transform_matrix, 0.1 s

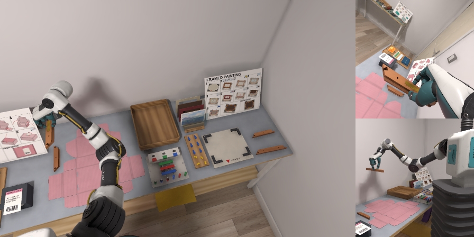R 522 -407 394, 5 5 -100, 74 67 7, 9, tips 15 30 124, 15 64 125, 7 45 63, -10 43 56, -22 42 51. Base. Camera -208 -135 1292, 21 -54 -82, -90 -44 6
matrix: -0.669 0.742 0.049 0.522 0.743 0.667 0.049 -0.407 0.003 0.069 -0.998 0.394; gripper: 0.009; thumb: 0.015 0.030 0.124; index: 0.015 0.064 0.125; middle: 0.007 0.045 0.063; ring: -0.010 0.043 0.056; little: -0.022 0.042 0.051
base: 0.000 0.000 0.000

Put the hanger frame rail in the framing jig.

matrix: -0.669 0.741 0.050 0.522 0.743 0.667 0.049 -0.406 0.003 0.070 -0.998 0.394; gripper: 0.000; thumb: 0.016 0.046 0.119; index: 0.017 0.047 0.119; middle: 0.007 0.044 0.063; ring: -0.010 0.042 0.056; little: -0.021 0.041 0.051
base: -0.024 -0.017 0.011
